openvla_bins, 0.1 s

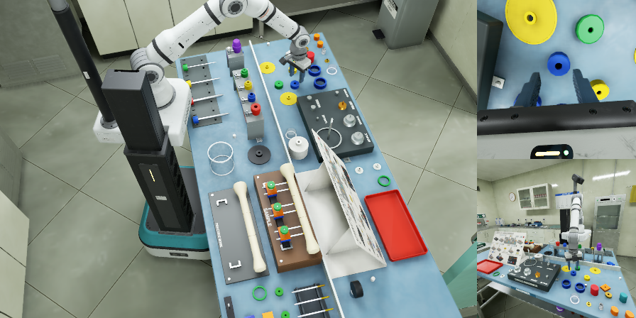R 262 -370 1946, 5 57 82, -66 -60 45, 47. Base. Camera 1466, -5 -56 -82

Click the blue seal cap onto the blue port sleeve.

127 128 128 128 128 128 110 128 128 128
